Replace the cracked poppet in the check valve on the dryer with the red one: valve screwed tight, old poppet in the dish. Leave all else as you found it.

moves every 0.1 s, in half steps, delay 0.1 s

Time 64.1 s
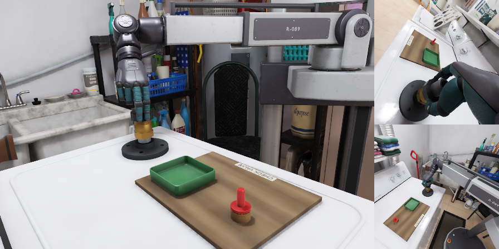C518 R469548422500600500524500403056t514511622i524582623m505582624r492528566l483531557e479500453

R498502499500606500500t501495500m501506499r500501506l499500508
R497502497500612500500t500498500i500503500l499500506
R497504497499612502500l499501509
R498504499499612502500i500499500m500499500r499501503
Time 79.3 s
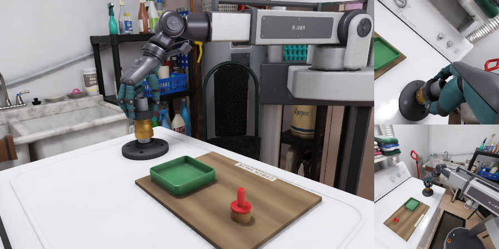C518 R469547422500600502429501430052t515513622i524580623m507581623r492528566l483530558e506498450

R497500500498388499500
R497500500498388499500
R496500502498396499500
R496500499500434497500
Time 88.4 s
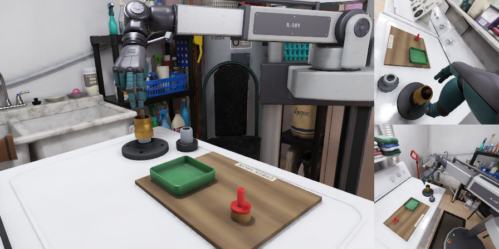C518 R468540423500600500497500400060t515510622i523585623m506585623r491531578l481532570e486493455

Rt500486501i495514497m499466483
Rt500483500i494515496m500460470
Ri495510497m501470471
hold
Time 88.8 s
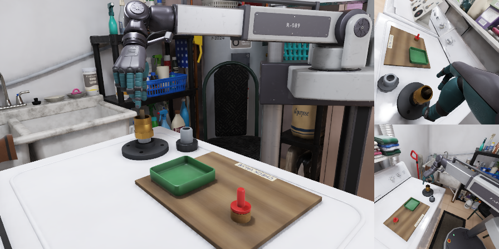C518 R468540423500600500496500400063t515497623i518599620m505552608r491531578l481532570e486493455

Rm501495491
hold
Rt500502500i500499501m500499498
R498508499t500505500i500495502
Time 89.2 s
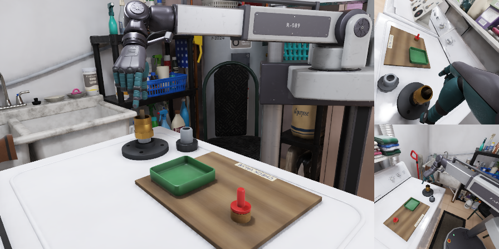C518 R468540423500600500496500400065t515490622i516603619m506537588r491531578l481532570e486493455

R498512499t500508500i499492502
R498512499t500510500i499491503
R498512499t500510499i500490502
R498512499t500510500i500492502
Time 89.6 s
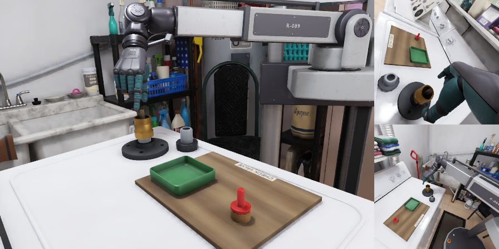C518 R469541423500600500497500400051t515500622i515594621m506537587r491531578l481532570e486494455

R497512500t500511500i500491502
R496510499t500510500i500492501
R497510497i500491501
R498512499t500505500i500490500
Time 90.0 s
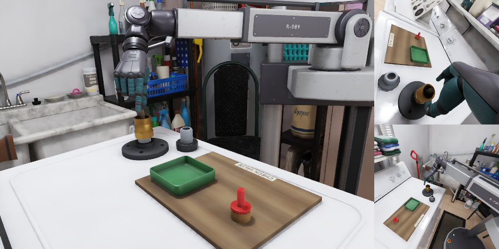C518 R468543423500600500496500400033t515512622i515584623m506536587r491531578l481532570e486495455

R498512499t500504500i500489500
R498512499t500505500
R497512497t500506500i500494500
R497512497t500507500i500494500
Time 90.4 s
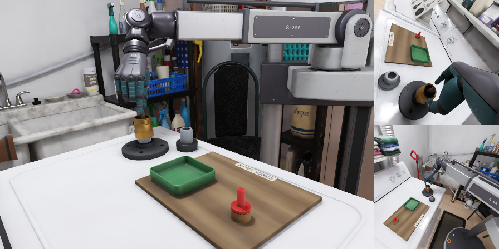C518 R469544423500600500496500400021t515518622i515572623m506536587r491531578l481532570e486497455

R498512499t500507500
R498512499t500503500
R497512500t500504500
R496508499t500501500i500498500
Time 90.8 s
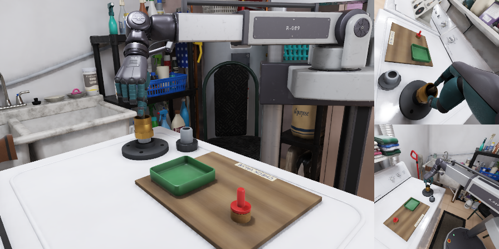C518 R469546423500600500497500400012t515524622i515567623m506536587r491531578l481532570e486498455

Rt501506498i501493499m500499498r500500498l501500500
Rt500502500i499500500m500500499r500500499l501501501
Rt500502500r500501500
Rm500500501r500500501
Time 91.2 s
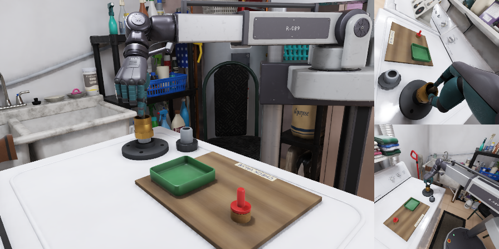C518 R469547423500600500497500400007t515528622i515564622m506536586r491531578l482532570e486499455

Ri500501500m500500501
hold
Rr500500499
Rt500502500
Rt500505500i500498500
hold
Rt499505500
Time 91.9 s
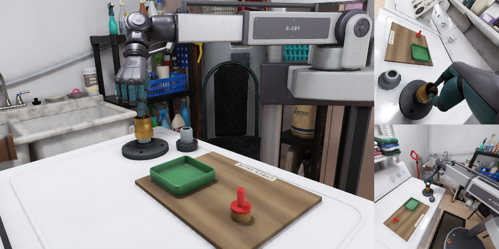C518 R469546423500600500497500400006t515530622i515566623m506536587r491532579l482533571e486499455

Rt500504500i501497500
Rt500504500i501495499
Rt500504500
Rt500504500i500496499
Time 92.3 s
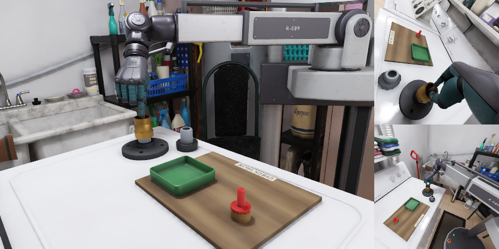C518 R469546423500600500497500400000t515535622i516562622m506536587r491532579l482533571e486499455

Rt500502499i500499500m500500499r500499499
Rt500503498i500498500m500499496r500499496l501499497
Rm500498496l501499496
Rt500504499i500496499m500498496r500499496
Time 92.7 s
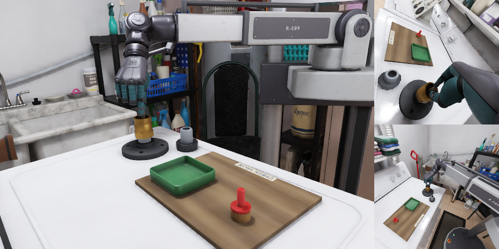C518 R469546423500600500497500400000t515537622i516562622m506536586r491531578l482532570e486499455

Ri501496499m501498496r500499496l501499497
Rr500499496l501500497
Rt501504499m500500497r500499496
Rr500500497
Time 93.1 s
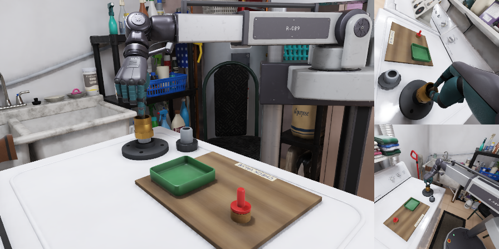C518 R469547423500600500497500400000t515537622i516561622m507534581r492530573l483531565e486499455

R498494499
R498482499
R498466499
R500454494
